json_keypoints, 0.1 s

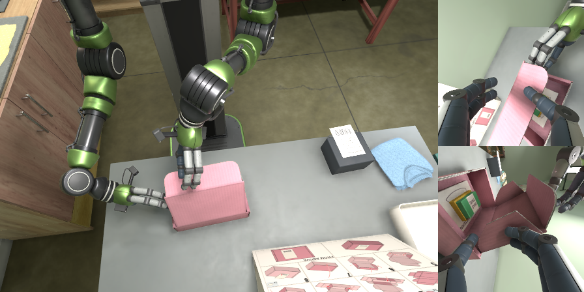R 513 -110 145, 29 96 -5, 5 3 100, 50, tips 0 -66 147, 12 -1 139, -12 4 144. L 488 -35 245, 69 -23 -68, -71 -37 -60, 43, tips 0 30 145, 12 -30 146, -12 -30 146. Base. Camera 709 51 819, -46 1 -89, 12 99 -5
{"right": {"points": [478.5, -224.4, 150.8, 511.3, -110.8, 110.2, 514.8, -108.4, 180.1], "thumb": [0.0, -65.5, 146.8], "index": [11.5, -1.1, 139.2], "middle": [-11.5, 4.5, 144.2]}, "left": {"points": [404.7, -7.2, 326.3, 465.6, -46.5, 225.6, 510.5, -23.2, 263.4], "thumb": [0.0, 30.0, 145.4], "index": [11.5, -30.4, 146.3], "middle": [-11.5, -30.2, 146.4]}, "base": [0.0, 0.0, 0.000]}

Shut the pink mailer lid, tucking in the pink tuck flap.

{"right": {"points": [480.5, -226.5, 144.3, 509.1, -112.3, 91.3, 502.1, -106.3, 186.1], "thumb": [0.0, -89.6, 136.0], "index": [11.5, 2.2, 141.4], "middle": [-11.5, 4.9, 144.3]}, "left": {"points": [380.6, -9.2, 301.9, 442.3, -48.7, 201.5, 487.9, -24.0, 241.0], "thumb": [0.0, 31.4, 145.6], "index": [11.5, -30.8, 146.3], "middle": [-11.5, -30.6, 146.4]}, "base": [0.0, -0.1, 0.000]}
